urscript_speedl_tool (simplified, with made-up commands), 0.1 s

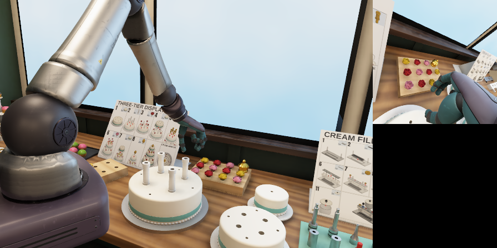R 30 362 947, 0 100 0, 90 1 43, 40, tips 15 19 124, 24 74 125, 6 74 125, -10 40 66, -21 39 60. Base. Camera 1343, 1 28 96, 100 -4 0

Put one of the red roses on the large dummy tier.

speedl(in_tool([0.134, 0.149, 0.094, -0.01, -0.02, -0.17]), a=5)
rq_move(149)
set_thumb([0.000, 0.000, 0.000])
set_index([0.000, 0.000, 0.000])
set_middle([0.000, 0.000, 0.000])
set_ring([0.000, 0.000, 0.000])
set_little([0.000, 0.000, 0.000])
set_base([0.000, 0.000, 0.00])
